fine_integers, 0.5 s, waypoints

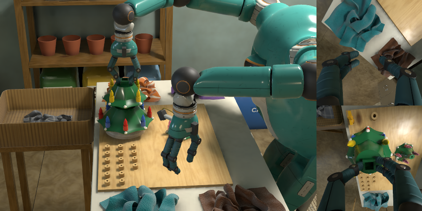R 595 -62 971, 0 0 -100, -100 2 0, 24, tips 0 -21 145, 12 20 146, -12 20 146. L 461 455 965, 1 0 -100, -75 -66 -1, 46, tips 0 32 145, 12 -32 146, -12 -31 146. Base. Camera 631 1543 1714, -9 -88 -47, -100 9 1
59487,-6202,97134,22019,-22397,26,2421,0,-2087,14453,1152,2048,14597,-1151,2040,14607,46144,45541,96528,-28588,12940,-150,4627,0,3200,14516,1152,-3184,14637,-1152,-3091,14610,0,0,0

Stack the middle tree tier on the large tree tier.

59649,-6191,96449,22028,-22433,68,936,0,-112,13664,1151,570,14030,-1151,498,14078,46126,45552,96520,-28602,12961,-161,4574,0,3163,14504,1151,-3159,14637,-1151,-3066,14585,-39,-20,0
